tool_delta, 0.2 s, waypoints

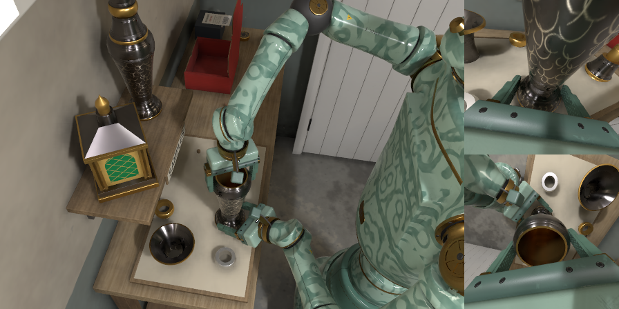R 17 807 556, 0 100 0, -94 0 -34, 100. L 21 982 555, -73 44 53, 59 -1 81, 81. Base. Camera 1816, 2 78 62, 100 -2 0

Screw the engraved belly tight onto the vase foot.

R501502498499500545494 L499500500500500501489 B500500500
